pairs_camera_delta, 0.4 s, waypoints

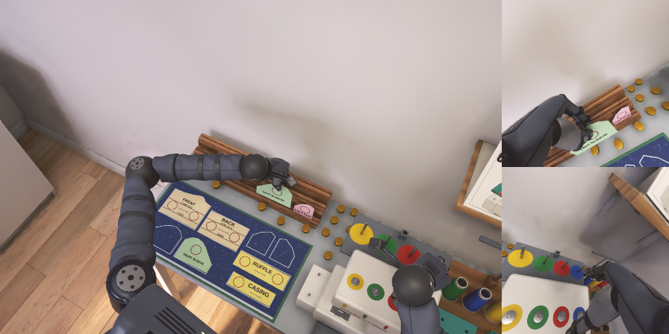R 378 262 990, 2 55 83, 80 -51 32, 96, tips 15 -12 123, 21 106 124, 4 106 125, -13 107 122, -28 104 102. L 91 59 1317, 9 64 76, -49 69 -53, 0, tips 15 -40 124, 23 -52 125, 7 -52 125, -10 -41 57, -22 -41 51. Camera 2085, -2 -55 -83

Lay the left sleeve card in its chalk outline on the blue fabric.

R: position x=+0 y=+0 z=+0 rotation rx=+0.0 ry=+0.5 rz=+0.7 | L: position x=-93 y=+33 z=+8 rotation rx=-10.7 ry=-5.9 rz=+4.9 grip=+1 thumb thumb_x=+1 thumb_y=-15 thumb_z=-6 index index_x=-1 index_y=+8 index_z=-4 middle middle_x=-1 middle_y=+8 middle_z=-4 ring ring_x=+0 ring_y=-2 ring_z=-1 little little_x=+0 little_y=+0 little_z=+0
